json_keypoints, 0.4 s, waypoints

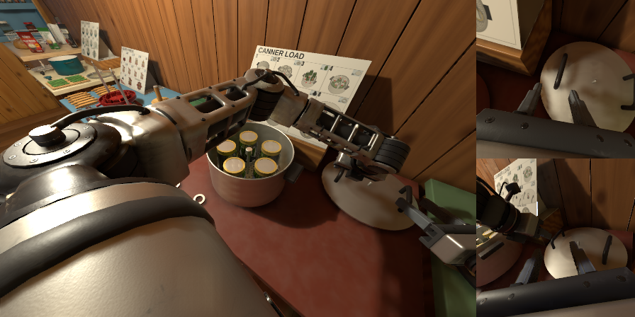R 532 -71 178, 62 74 -26, 75 -66 -5, 51. L 594 87 124, 56 23 -80, 29 -95 -7, 50. Base. Head 49 45. Camera 94 61 517, 47 53 -70, 75 -66 0
{"right": {"points": [457.5, -159.4, 208.8, 505.9, -47.7, 179.6, 559.1, -94.1, 176.1]}, "left": {"points": [526.7, 59.7, 220.0, 603.7, 53.5, 121.8, 583.5, 120.0, 126.5]}, "base": [0.0, 0.0, 0.000], "head": [0.851, 0.780]}

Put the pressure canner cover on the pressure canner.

{"right": {"points": [479.5, -134.6, 199.3, 561.9, -52.5, 153.3, 591.1, -116.4, 145.8]}, "left": {"points": [551.6, 70.7, 178.7, 643.8, 60.5, 95.0, 630.6, 128.6, 101.1]}}
